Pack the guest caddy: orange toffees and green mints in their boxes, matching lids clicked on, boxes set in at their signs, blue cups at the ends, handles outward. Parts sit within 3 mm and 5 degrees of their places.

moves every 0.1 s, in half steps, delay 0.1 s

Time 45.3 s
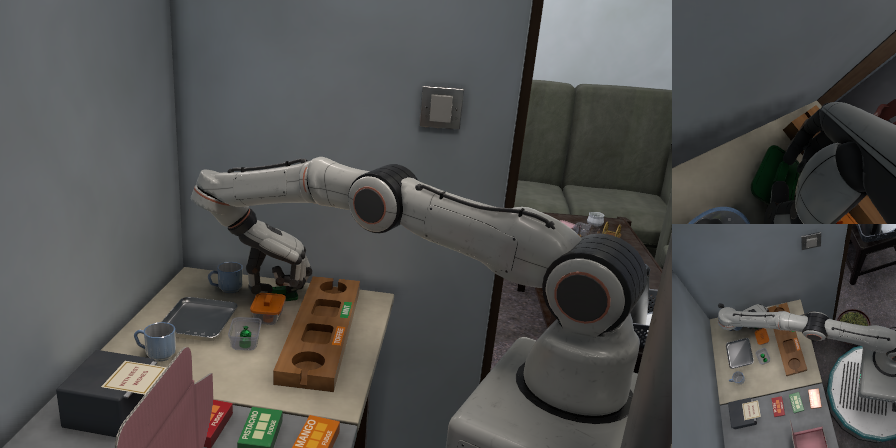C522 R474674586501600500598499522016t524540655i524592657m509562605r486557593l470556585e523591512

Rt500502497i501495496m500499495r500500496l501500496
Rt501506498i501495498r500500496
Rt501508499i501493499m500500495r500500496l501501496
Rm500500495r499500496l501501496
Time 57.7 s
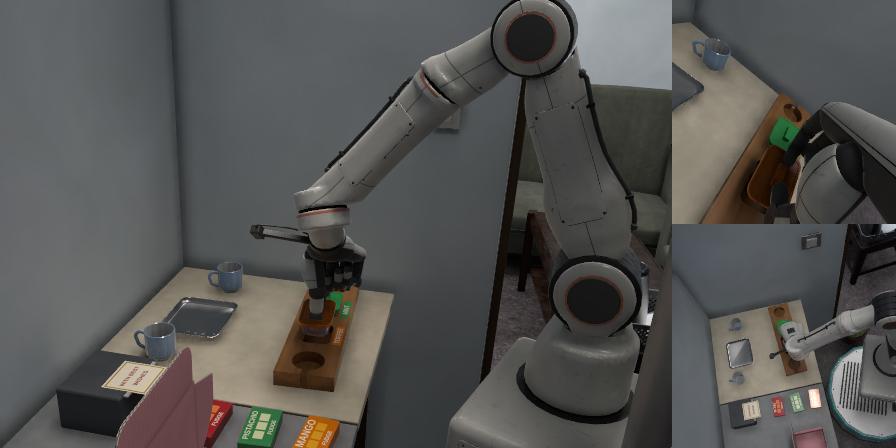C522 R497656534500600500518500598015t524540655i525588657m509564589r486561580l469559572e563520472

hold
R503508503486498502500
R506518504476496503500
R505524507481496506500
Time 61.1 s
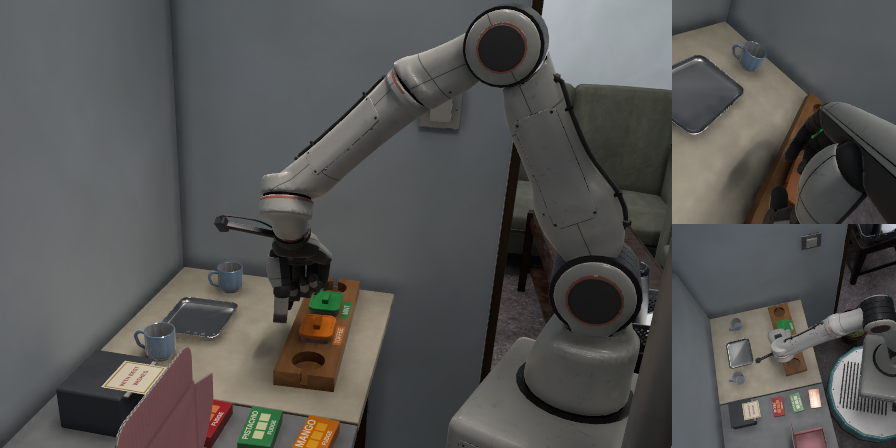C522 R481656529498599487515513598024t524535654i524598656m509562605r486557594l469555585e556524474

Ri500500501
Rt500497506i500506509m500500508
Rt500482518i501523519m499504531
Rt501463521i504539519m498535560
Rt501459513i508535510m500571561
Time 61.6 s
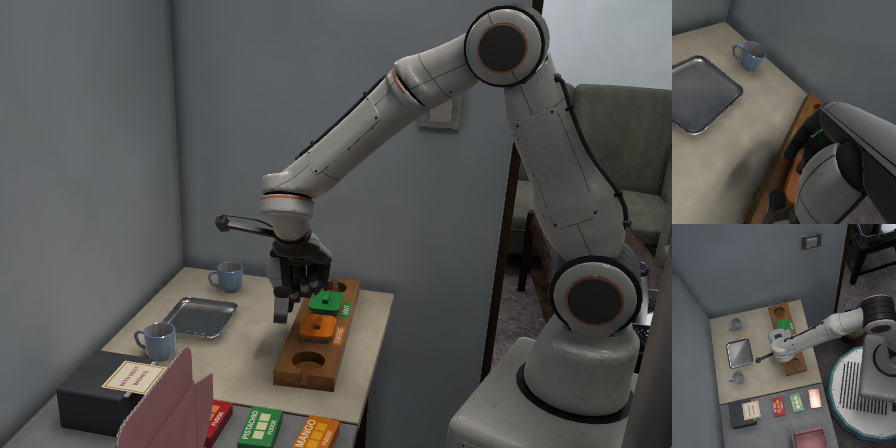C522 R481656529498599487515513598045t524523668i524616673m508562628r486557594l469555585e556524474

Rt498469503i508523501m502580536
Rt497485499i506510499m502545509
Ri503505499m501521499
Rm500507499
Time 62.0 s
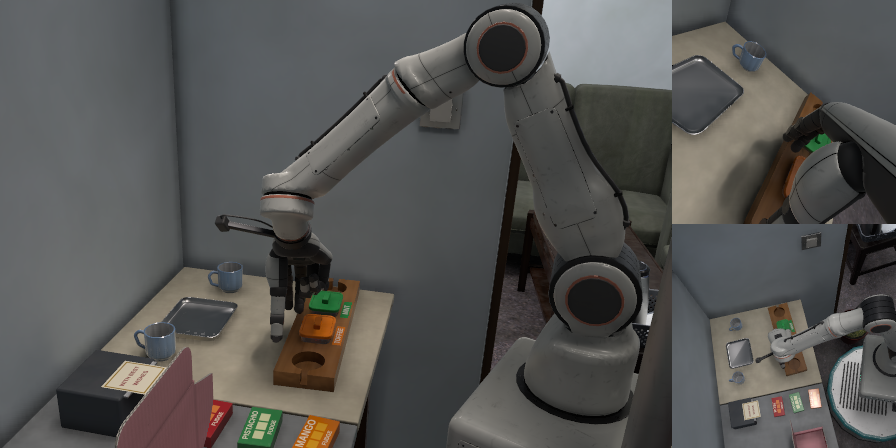C522 R481657529498599487515513598136t522485675i533648677m509642678r486557594l469555585e556523474

R497496499t500503501i500495501m500496500
R481486497502496499500t500509501i500489501m500488500
R461478494504494498500t500511501i500488500m500488500
R429478490504488500500t500512500i500489500m500488500
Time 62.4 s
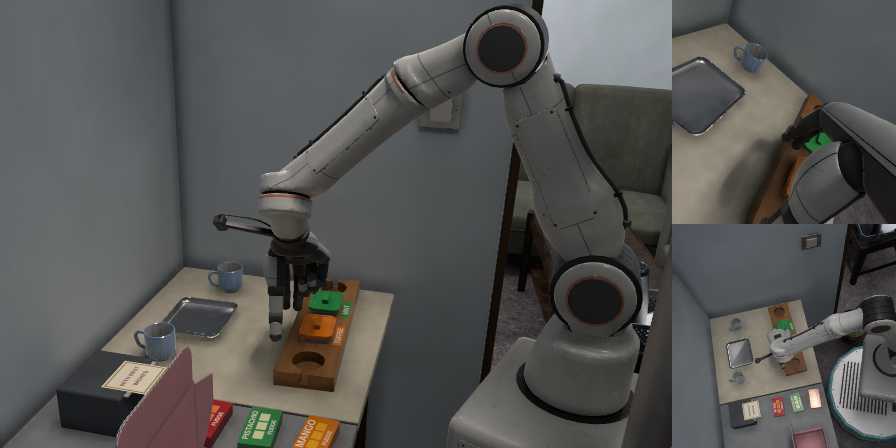C522 R478655528498599488513512598126t522491677i533639678m509638678r486557594l469555585e554524474

R401484486504482500500t500511500i500489500m500488500
R386492486506480500500t500512500i500488500m500488500
R384498485509478501500t500512500i500489500m500488500
R383500483510476503500t500511500i500488500m500488500
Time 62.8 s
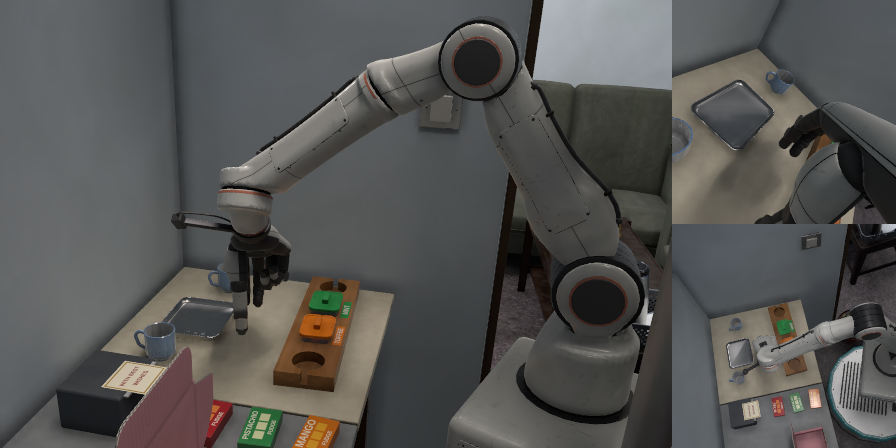C522 R452652526501600493498507600092t522508677i533623678m509621678r486557594l469555585e542532473

R383500483508476503500t500511500i500489500m500495500
R391504486508478503500t500509500i500495500m500495500
R404508487506484504500t500503500i500497500
R427512491504488505500t500503500
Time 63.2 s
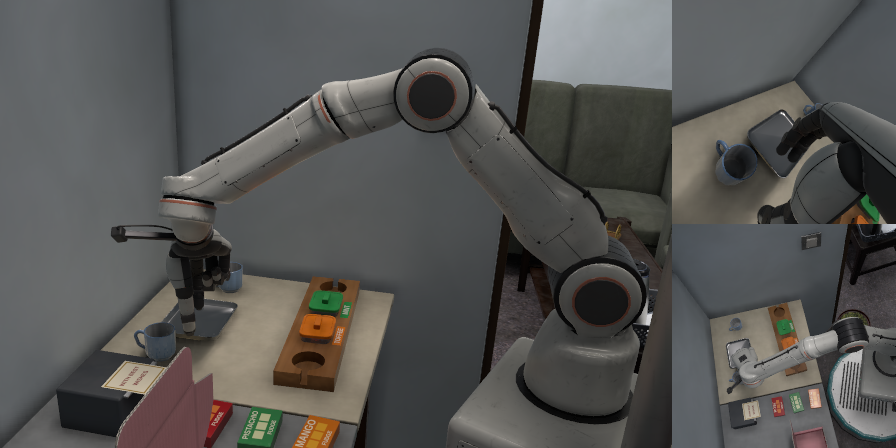C522 R431653523502600498484502599073t522519677i533613678m509614678r486557594l469555585e528544473

R457512496502492506500t500501500i500498500
R482506499t500506499i500496499m500497499r499500497l501501498
Rt500501500i500499500m500499500r499500500l501500500
R503496501501500502500r500500501
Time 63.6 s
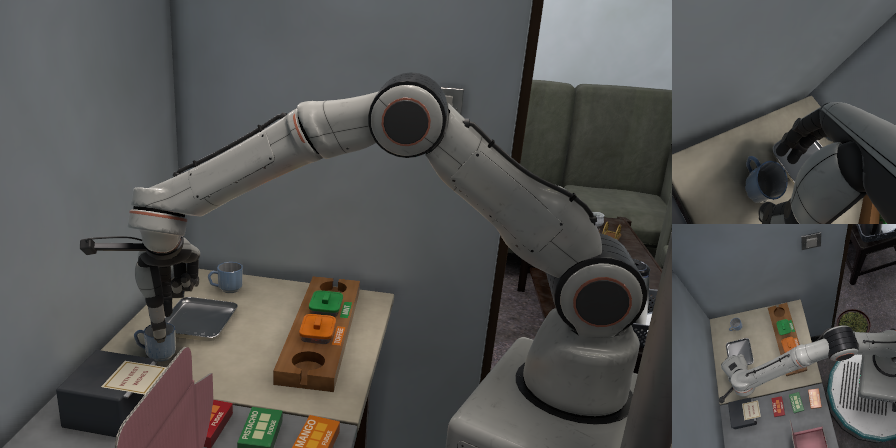C522 R422655522501600500479500598066t522523676i533610678m508611677r486557592l470556583e525547472

Rl500500501
hold
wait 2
R503498503
hold
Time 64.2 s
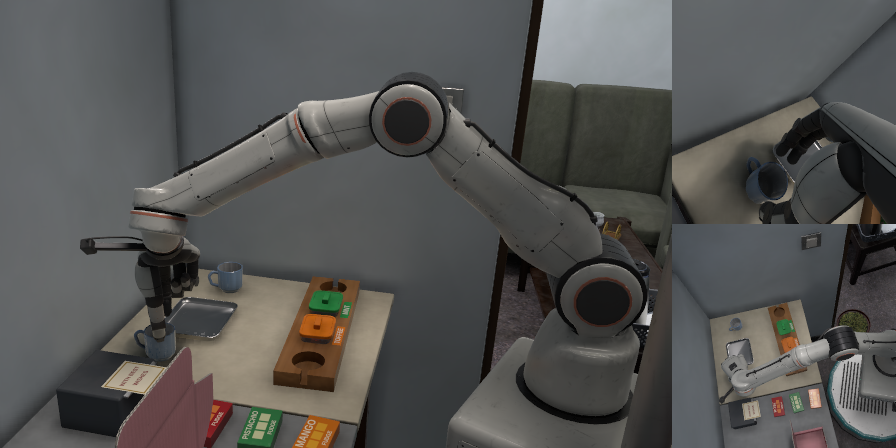C522 R422655522500600500479500598069t522521677i533611678m509611678r486557594l470555584e525547472

hold
hold
R503512501
R503528503
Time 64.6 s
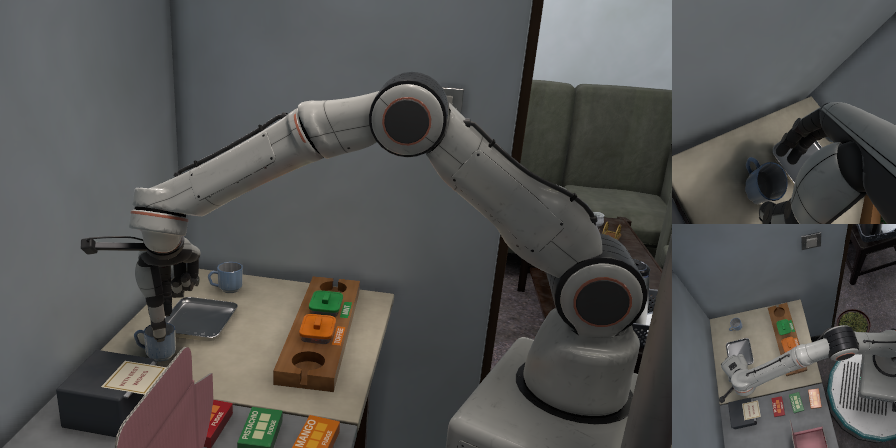C522 R422656522500600500479500598069t522521677i533611678m509611678r486557594l470555584e525548473

R503534503
R503528501t500503500i500497500m500497500
R502518499t500509500i500492500m500492500
R502512499t500512500i500488500m500488500
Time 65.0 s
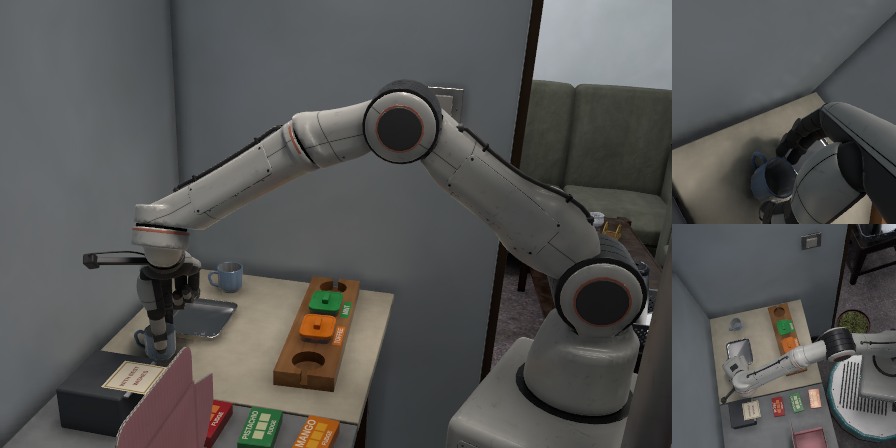C522 R422663522500600500479500598058t522527677i533606678m508605678r486557594l470555584e523550473

R502506499t500503500i500499500m500499500r500500499
Rt500506499i500498499m500499499r500500497l501500498
Rt501510498i500496499m500498499r500500496l501501496
Rt501512498i500493499m500493499r500500496
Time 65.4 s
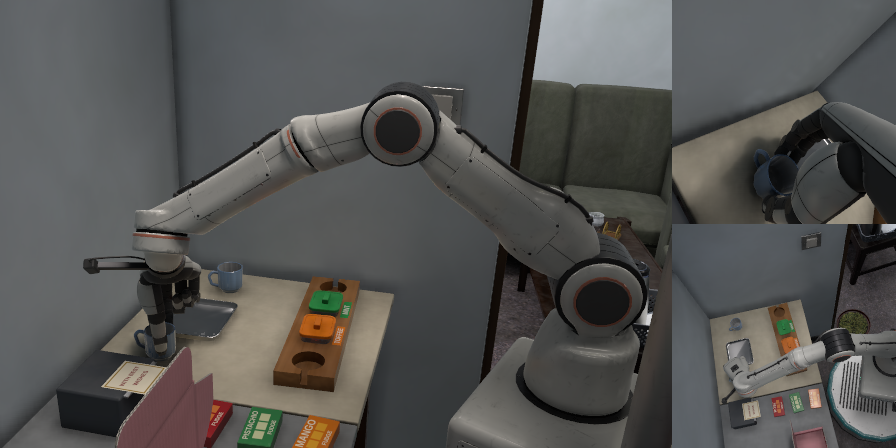C522 R422664522500600500479500598050t521532676i534604678m508602677r486557591l470556582e523551473

Ri499493499r500500496l501501496
Rt501511498i499492499m500495499r500500496l501501497
R503494501500502500500r500500496l501501497
R506476504500506500500r500501496l500501497
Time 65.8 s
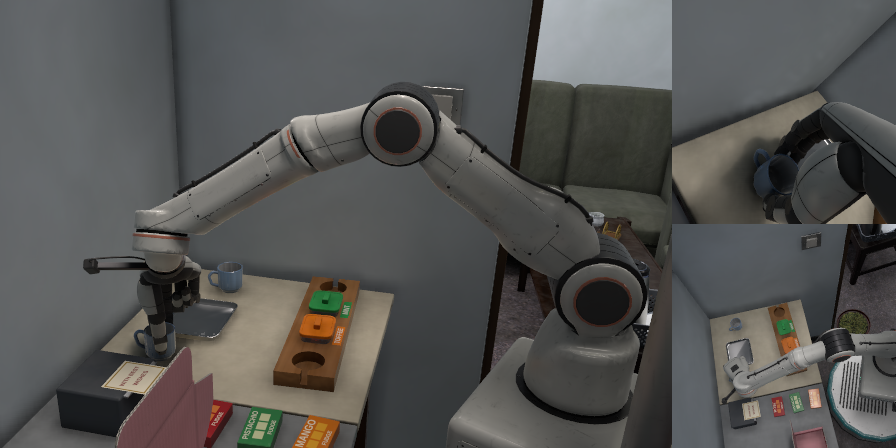C522 R422663522500600500480500598049t522532676i534603678m509601678r486557586l470557578e522551473

R512454508500510500500r499501496l500500497
R534440525500520500500r499501496l500501497
R559444543500530500500
R578456559500538500500r500502497l500501498
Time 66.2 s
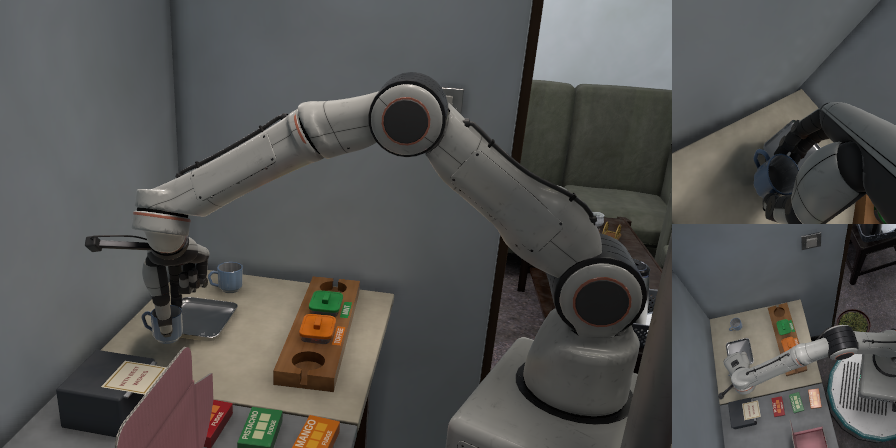C522 R429653527500600500494500600049t522532676i534603678m509601678r486558582l469558574e527545474

R588466568500546500500
R593478570499550498500
R596484571501554497500r499502499l500501499
R596490571501556497500
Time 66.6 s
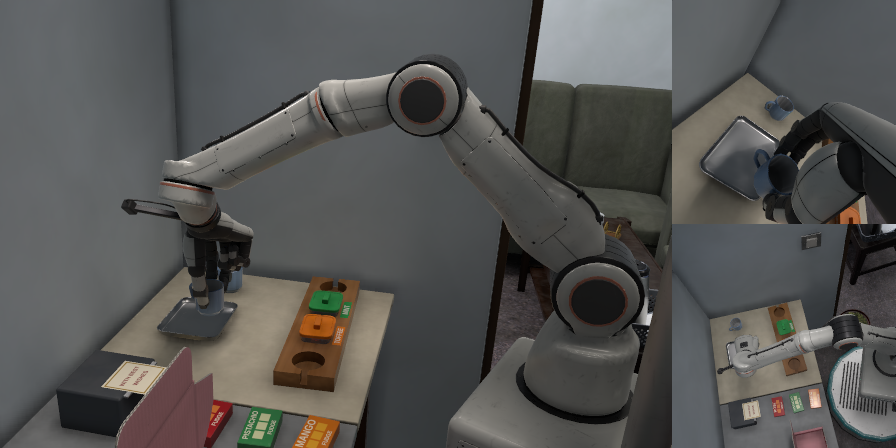C522 R451647544499600500535500593049t522532676i534603678m509601678r486560580l469560572e532541479

R596494571500558496500
R597498573498560496500
R597500573499560498500
R599502572501558497500
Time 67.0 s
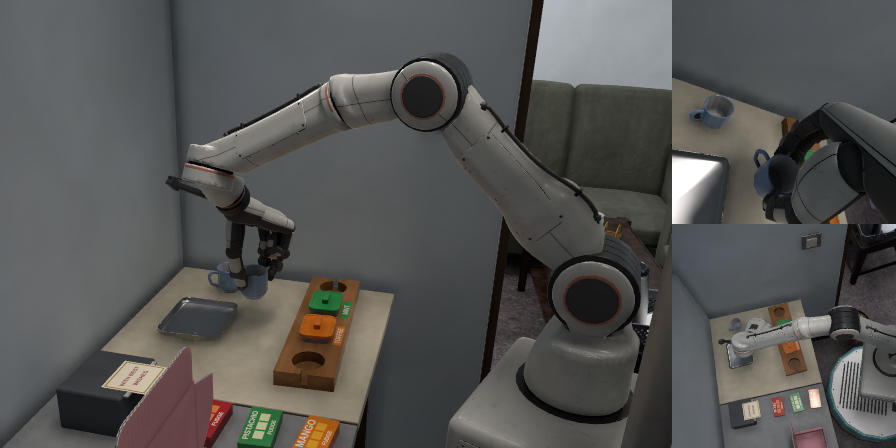C522 R469647557499600499568501573049t522532676i534603678m509601678r485561579l469560572e535542488

R596502571500556496500
R596502571500554496500
R599506572501550497500
R593510568499544498500
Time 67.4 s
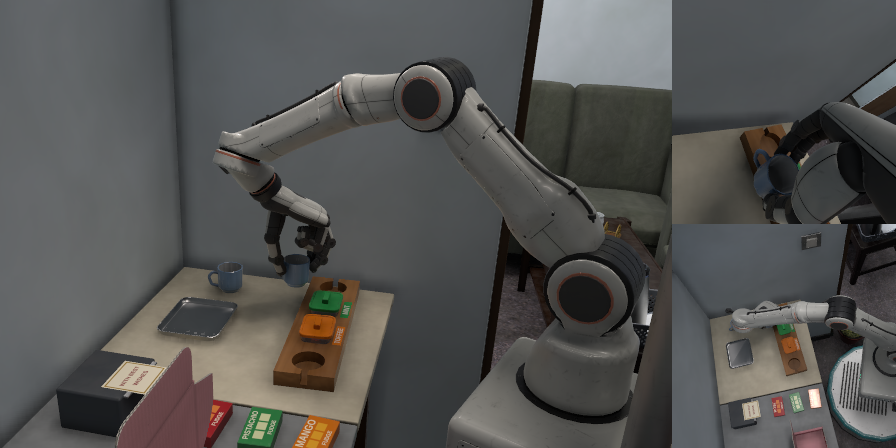C522 R489648572499600500591501541049t522532676i534603678m509601678r485561579l469560572e538545499

R587512564499538498500
R565518547501528497500
R542520528502516499500
R520514511501508497500
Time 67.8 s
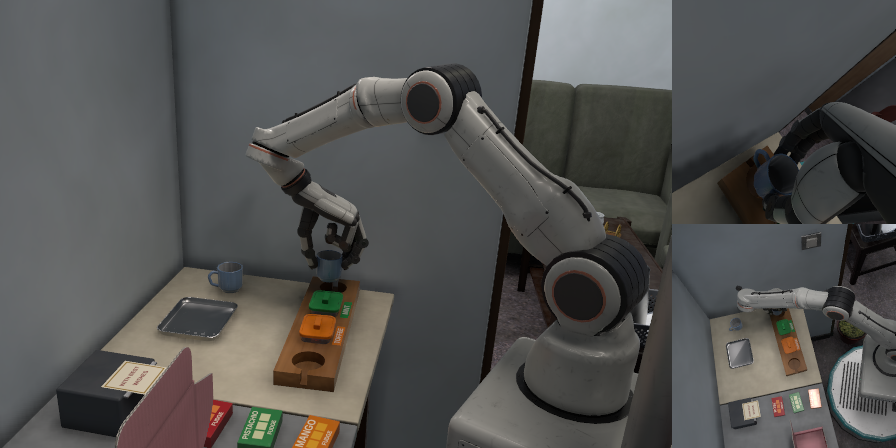C522 R503652583499600499598501520049t522532676i534603678m509601678r485561579l469560572e541549507

hold
hold
hold
hold
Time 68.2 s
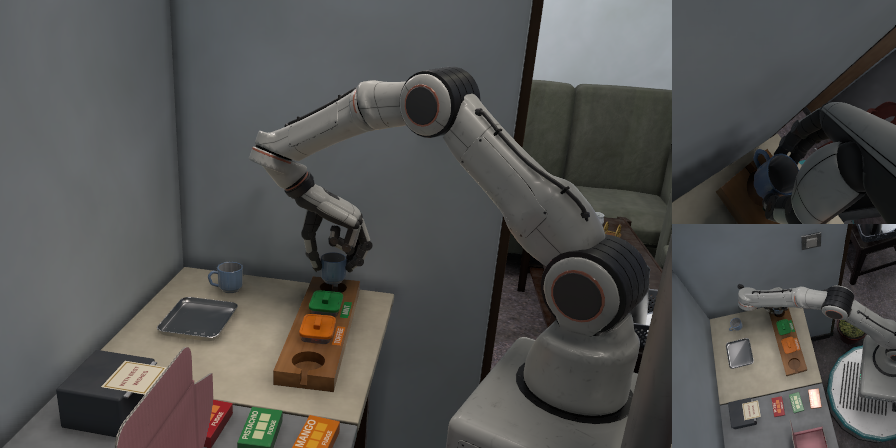C522 R504652584501600500598499518049t522532676i534603678m509601678r485561579l469560572e541550508

hold
hold
R499498498
hold
R501498497
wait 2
R504514498
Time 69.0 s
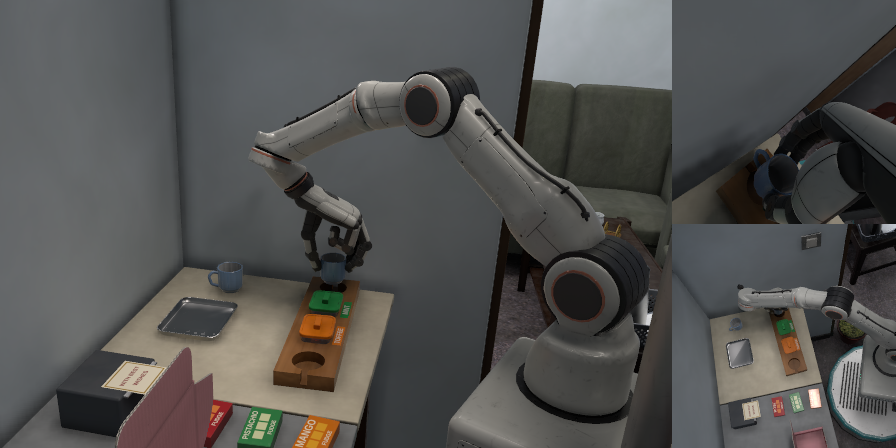C522 R504653583501600500598499519049t522532676i534603678m509601678r485561579l469560572e541550508

R507530497
R507536497
R504530498
R502520499
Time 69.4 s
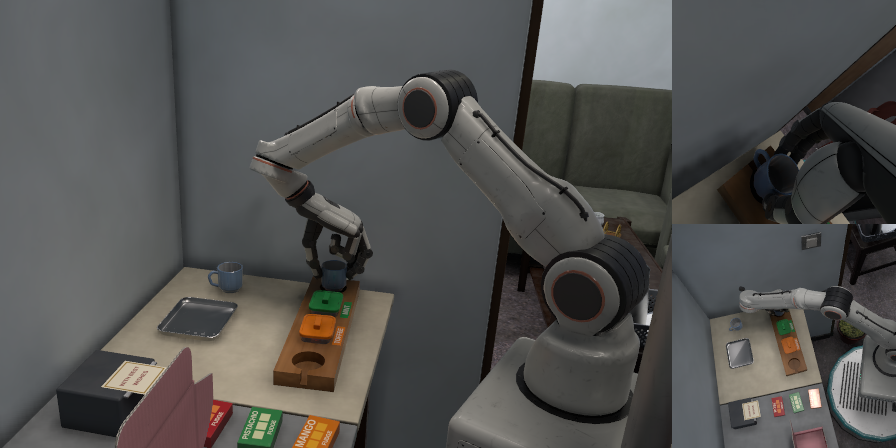C522 R504659583501600500598499519049t522532676i534603678m509601678r485561579l469560572e540552509

R502512499
hold
hold
hold
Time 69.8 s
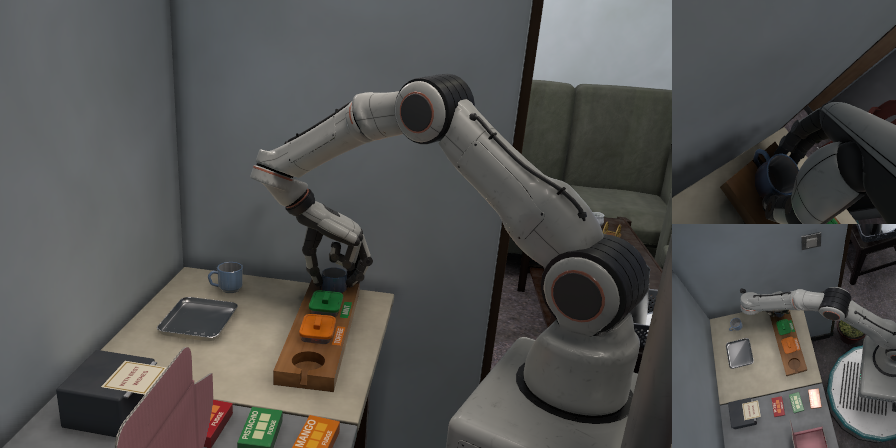C522 R504662583501600500598499519049t522532676i534603678m509601678r485561579l469560572e540553509

hold
Rt501508499i499494499m500496499
Rt500503500i500498500m500499500
Rt500499500i500501500m500501500
Rt500499500i500502500m500502500
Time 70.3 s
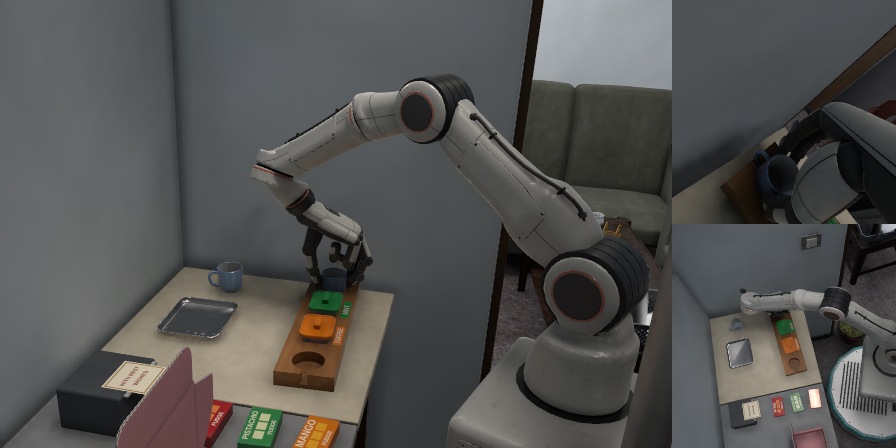C522 R504662583501600500598499519051t521531677i534603678m509601678r485561579l469560572e540552509

Rt500499500i500502500m500502500
Rt500498500i500502500m500503500
Rt500497500i500503500m500503500
R502500499i500502500m500503500r500499502l500499502
